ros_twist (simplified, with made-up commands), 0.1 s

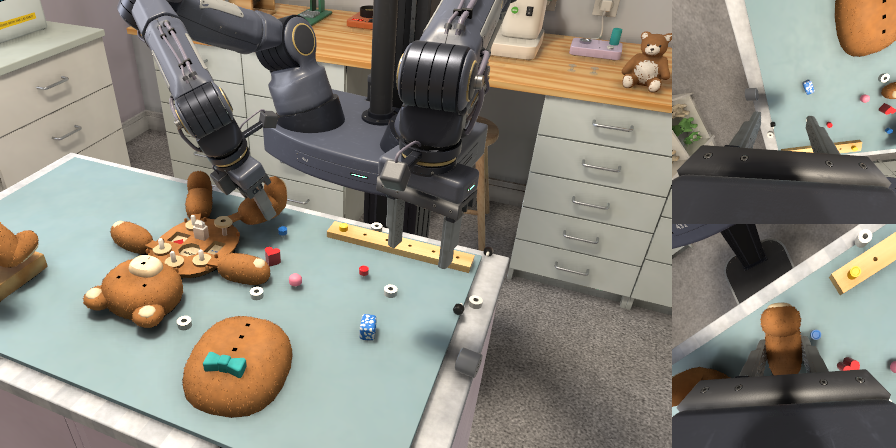R 434 -1 59, -36 12 -93, 34 94 -1, 45. L 558 361 184, 0 0 -100, -11 -99 0, 63. Base. Camera 1127 583 625, -71 -43 -56, -52 85 0

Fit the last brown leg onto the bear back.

right_twist: {linear: {x: 0.000, y: 0.006, z: -0.046}, angular: {x: 0.00, y: 0.00, z: 0.00}}
right_gripper: {position: 0.036}
left_twist: {linear: {x: 0.000, y: 0.000, z: 0.000}, angular: {x: 0.00, y: 0.00, z: 0.00}}
left_gripper: {position: 0.063}
cmd_vel: {linear: {x: 0.000, y: 0.000}, angular: {z: 0.00}}
